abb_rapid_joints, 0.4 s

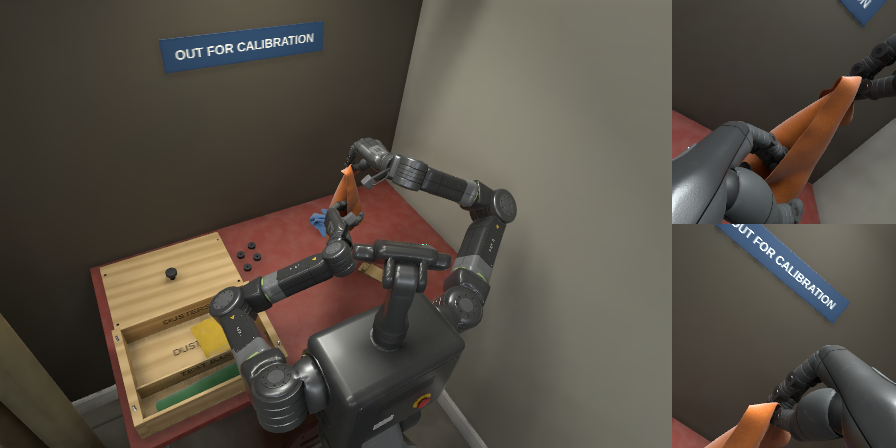R joints 112 57 -68 122 58 -81 60, 477 -202 1317, 58 5 -82, 81 7 58, 0, tips 14 39 125, 24 51 126, 7 54 126, -10 43 56, -22 41 51. L joints 69 2 -67 118 5 -83 140, 422 -193 1191, 33 -91 -24, -94 -34 0, 30, tips 15 -25 124, 23 -69 125, 6 -69 125, -10 -40 66, -21 -40 59. Torso joints 320. Base. Camera -318 369 2026, 59 -41 -69, -49 -87 9
T_ROB_R: MoveAbsJ [112.1,56.6,-67.8,122.1,57.9,-81.3,59.6], vmax, fine, tool0;
T_ROB_R: g_MoveTo 0.0;
T_ROB_R: Set_thumb [13.6,39.3,125.4];
T_ROB_R: Set_index [24.4,51.2,126.0];
T_ROB_R: Set_middle [6.7,53.5,126.1];
T_ROB_R: Set_ring [-10.0,42.9,55.9];
T_ROB_R: Set_little [-21.7,41.4,50.6];
T_ROB_L: MoveAbsJ [68.8,1.8,-67.5,117.6,4.7,-83.1,140.3], vmax, fine, tool0;
T_ROB_L: g_MoveTo 29.7;
T_ROB_L: Set_thumb [14.9,-24.6,124.1];
T_ROB_L: Set_index [23.3,-69.4,125.0];
T_ROB_L: Set_middle [6.5,-69.2,125.1];
T_ROB_L: Set_ring [-10.1,-40.1,65.8];
T_ROB_L: Set_little [-21.1,-39.5,59.1];
Set_torso [320.2];
Set_base [0.0,0.0,0.0];

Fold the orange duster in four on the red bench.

T_ROB_R: MoveAbsJ [112.0,56.7,-67.9,122.2,57.8,-81.2,59.6], vmax, fine, tool0;
T_ROB_R: Set_thumb [16.5,58.3,118.6];
T_ROB_R: Set_index [21.3,42.4,122.0];
T_ROB_R: Set_middle [5.8,45.2,122.1];
T_ROB_R: Set_ring [-10.1,43.2,55.8];
T_ROB_R: Set_little [-21.3,41.5,50.6];
T_ROB_L: MoveAbsJ [67.4,2.7,-69.2,117.9,2.9,-81.9,141.4], vmax, fine, tool0;
T_ROB_L: g_MoveTo 30.1;
T_ROB_L: Set_thumb [15.1,-23.8,124.1];
T_ROB_L: Set_middle [6.5,-69.3,125.0];
T_ROB_L: Set_ring [-10.2,-40.0,65.8];
T_ROB_L: Set_little [-21.4,-39.7,58.6];
Set_torso [321.1];
Set_base [0.1,-0.1,0.0];
